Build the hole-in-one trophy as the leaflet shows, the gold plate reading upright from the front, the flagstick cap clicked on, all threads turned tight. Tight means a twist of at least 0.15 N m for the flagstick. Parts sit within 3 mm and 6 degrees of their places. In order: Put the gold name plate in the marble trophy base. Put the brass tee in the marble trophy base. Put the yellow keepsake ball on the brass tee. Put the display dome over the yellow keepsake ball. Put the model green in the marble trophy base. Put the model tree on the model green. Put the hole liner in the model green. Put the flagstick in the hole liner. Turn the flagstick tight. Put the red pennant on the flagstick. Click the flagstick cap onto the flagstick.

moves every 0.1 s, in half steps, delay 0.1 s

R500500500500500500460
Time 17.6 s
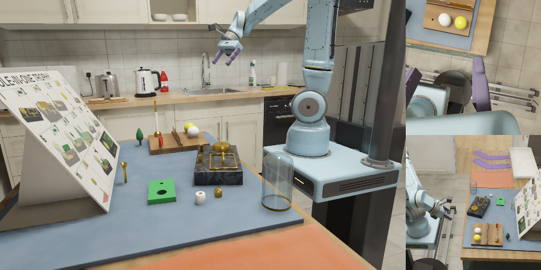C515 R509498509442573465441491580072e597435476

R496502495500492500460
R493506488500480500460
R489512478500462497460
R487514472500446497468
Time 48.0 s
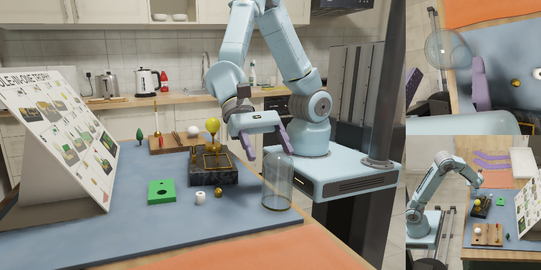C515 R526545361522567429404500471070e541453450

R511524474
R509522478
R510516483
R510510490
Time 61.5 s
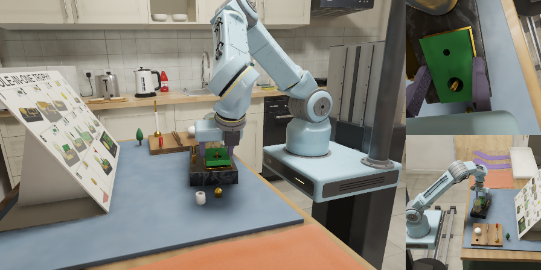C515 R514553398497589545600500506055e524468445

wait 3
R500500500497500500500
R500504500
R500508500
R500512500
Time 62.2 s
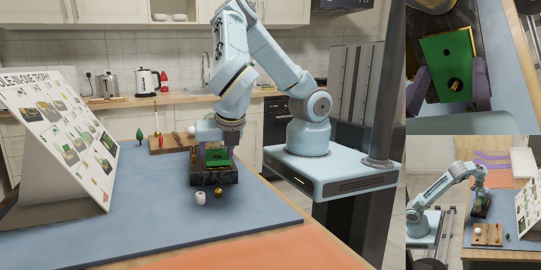C515 R514553398497590544600500506055e524468445

R500510500
hold
hold
R503502500500500500510
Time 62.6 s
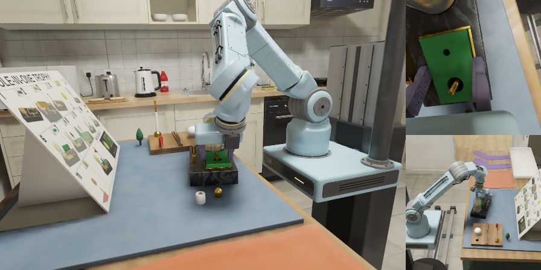C515 R514555397497590544600500506055e523468445

hold
hold
hold
hold
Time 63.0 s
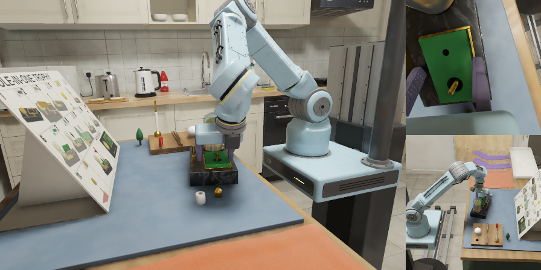C515 R514555398497590544600500506065e523468445

R503498498
R505492496
R504474489
R502452483
R498422487500498500500
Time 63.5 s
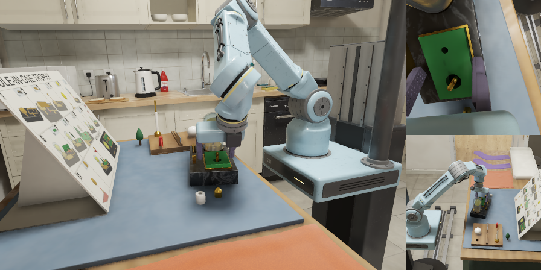C515 R515551396497590544600500506065e526466444

R490402503503494500472e539460515
R467402533507484500500
R443426561511474502500
R424456582514466502500
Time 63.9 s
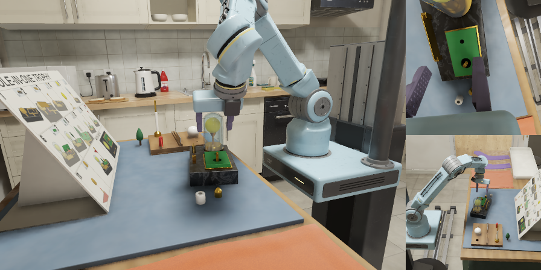C515 R510532399493588547599500514045e534457450

R419482592515462504500
R417496593516462505500e507484550
R417498593515460506500e506488551
R415500592513460508500e507488552
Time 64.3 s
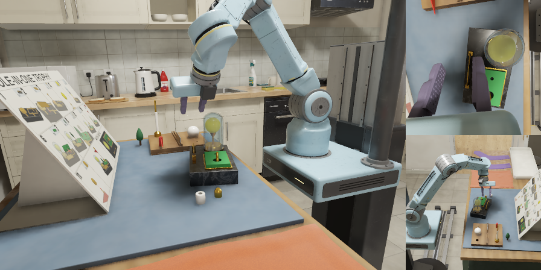C515 R492528419477582552591500541037e537453461

R415500592514460509500e509488551
R415500592513458510500e510488553
R415500590513460510500e510490553
R415502590511460512500e508494554
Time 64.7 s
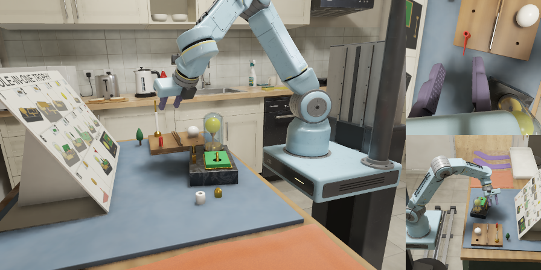C515 R473528439456575550575500567037e539451472

R415510587510460513500e502500556
R423532581507462512500e485510554
R435560567506468511500e468524547
R457588543503480508500e449538531
